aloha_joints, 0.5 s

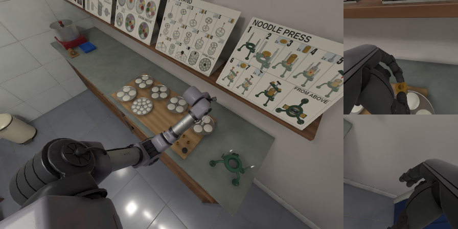R joints 21 3 116 -7 -100 0, 523 -318 283, 0 -13 -99, 99 -11 1, 96, tips 15 -12 123, 26 105 124, 5 106 125, -16 106 122, -40 102 103. L joints 25 6 96 -1 -80 54, 625 316 238, 27 -37 -89, -71 -70 7, 7, tips 15 -30 108, 22 -58 109, 5 -45 63, -12 -43 55, -28 -40 51. Torso joints 550. Base. Head 56 57. Camera 199 58 850, 30 46 -84, 83 -55 0
[0.430, 0.113, 1.673, -0.020, -1.398, 0.935, 0.07, 0.015, -0.030, 0.108, 0.022, -0.058, 0.109, 0.005, -0.045, 0.063, -0.012, -0.043, 0.055, -0.028, -0.040, 0.051, 0.370, 0.048, 2.025, -0.125, -1.745, 0.007, 1.00, 0.015, -0.012, 0.123, 0.026, 0.105, 0.124, 0.005, 0.106, 0.125, -0.016, 0.106, 0.122, -0.040, 0.102, 0.103, 0.550, 0.000, 0.000, 0.000, 0.984, 0.992]

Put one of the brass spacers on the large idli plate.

[0.417, 0.104, 1.647, -0.031, -1.360, 0.937, 0.00, 0.016, -0.037, 0.106, 0.022, -0.051, 0.106, 0.005, -0.044, 0.064, -0.012, -0.042, 0.056, -0.027, -0.040, 0.051, 0.370, 0.048, 2.025, -0.125, -1.746, 0.007, 1.00, 0.015, -0.012, 0.123, 0.026, 0.105, 0.124, 0.005, 0.106, 0.125, -0.016, 0.106, 0.122, -0.040, 0.102, 0.103, 0.550, 0.000, 0.000, 0.000, 0.984, 0.992]
